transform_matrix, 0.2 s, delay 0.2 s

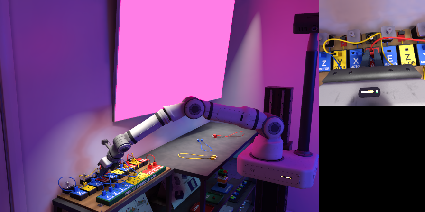R 531 -683 63, 1 -59 -80, -100 -1 -1, 11. Base. Camera 1531 300 654, -83 -53 -18, -54 84 0
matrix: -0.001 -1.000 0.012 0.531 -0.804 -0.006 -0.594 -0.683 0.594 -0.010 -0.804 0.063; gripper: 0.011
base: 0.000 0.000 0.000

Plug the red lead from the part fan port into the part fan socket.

matrix: -0.001 -1.000 0.012 0.532 -0.804 -0.006 -0.594 -0.684 0.594 -0.010 -0.804 0.059; gripper: 0.000
